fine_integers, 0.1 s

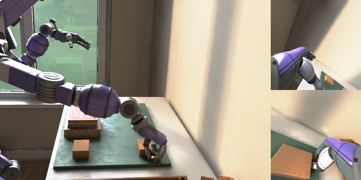R 668 -540 30, 0 0 -100, 90 -44 0, 10, tips 15 29 124, 16 64 125, 6 43 67, -10 40 60. L 504 267 309, 39 -80 -45, -90 -44 0, 96, tips 15 12 123, 21 -106 124, 4 -106 125, -13 -107 122. Base. Camera 262 -1482 625, 30 90 -31, 95 -30 5
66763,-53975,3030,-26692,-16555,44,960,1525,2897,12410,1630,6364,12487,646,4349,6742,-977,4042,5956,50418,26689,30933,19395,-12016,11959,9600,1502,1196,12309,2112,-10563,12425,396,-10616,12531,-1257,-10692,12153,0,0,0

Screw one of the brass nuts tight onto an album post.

66763,-53975,4130,-26583,-16729,44,0,1623,4094,12061,1775,5155,12109,643,4346,6576,-978,4090,5785,50419,26696,30933,19397,-12017,11962,9600,1502,1196,12309,2112,-10563,12425,396,-10617,12531,-1257,-10692,12153,-1,-9,0
